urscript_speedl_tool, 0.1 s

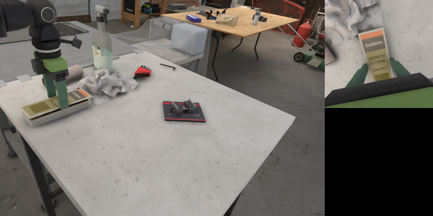R -293 385 585, 0 100 0, 73 0 -69, 71. Camera 433, 6 55 83, 99 -10 0

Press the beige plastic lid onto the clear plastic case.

speedl(in_tool([0.000, 0.001, 0.053, 0.00, 0.00, 0.00]), a=5)
rq_move(124)
